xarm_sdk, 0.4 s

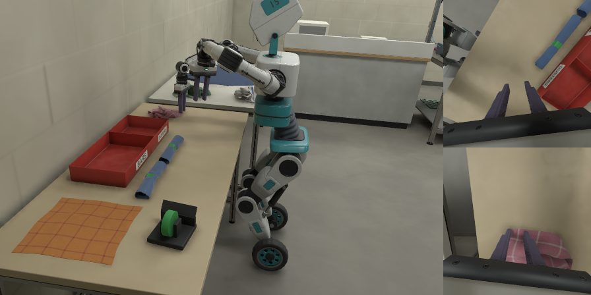R 578 -144 16, 0 0 -100, 15 99 0, 32. L 402 190 208, 9 0 -100, 70 71 6, 40. Base. Camera 43 1951 770, 12 -90 -42, -99 -16 5
right.set_servo_cartesian([577.7, -143.9, 15.6, 179.9, -0.2, 171.6])
right.set_gripper_position(216)
left.set_servo_cartesian([401.5, 189.6, 207.9, 176.4, 3.4, 134.9])
left.set_gripper_position(268)
base.move(0.0, 0.0, 0.0)

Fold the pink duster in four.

right.set_servo_cartesian([577.7, -142.9, 11.9, 180.0, -0.2, 171.6])
right.set_gripper_position(183)
